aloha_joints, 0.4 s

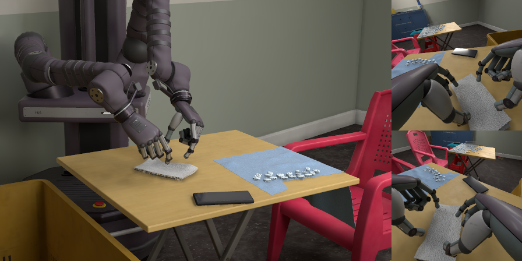R joints -9 96 77 47 -76 60 15, 634 294 57, -46 22 -86, 65 74 -16, 42, tips 15 2 139, 15 83 140, 7 35 80, -9 32 70, -22 32 62. L joints -13 30 -31 119 31 -14 12, 581 349 55, 31 -31 -90, -63 -78 5, 42, tips 15 -1 140, 15 -82 141, 7 -35 79, -9 -33 70, -23 -32 63. Torso joints 230. Camera 2419 403 613, -97 0 -26, 0 100 1
[-0.228, 0.524, -0.536, 2.075, 0.544, -0.245, 0.203, 0.37, 0.015, -0.001, 0.140, 0.015, -0.082, 0.141, 0.007, -0.035, 0.079, -0.009, -0.033, 0.070, -0.023, -0.032, 0.063, -0.165, 1.684, 1.346, 0.813, -1.324, 1.054, 0.270, 0.37, 0.015, 0.002, 0.139, 0.015, 0.083, 0.140, 0.007, 0.035, 0.080, -0.009, 0.032, 0.070, -0.022, 0.032, 0.062, 0.230]

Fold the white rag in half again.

[-0.350, 0.608, -0.610, 2.076, 0.710, -0.337, 0.219, 0.37, 0.015, -0.002, 0.140, 0.015, -0.082, 0.141, 0.007, -0.035, 0.079, -0.009, -0.033, 0.070, -0.023, -0.031, 0.062, -0.121, 1.721, 1.392, 0.851, -1.303, 0.970, 0.052, 0.37, 0.015, 0.002, 0.139, 0.014, 0.082, 0.140, 0.007, 0.035, 0.080, -0.009, 0.032, 0.070, -0.022, 0.032, 0.062, 0.230]
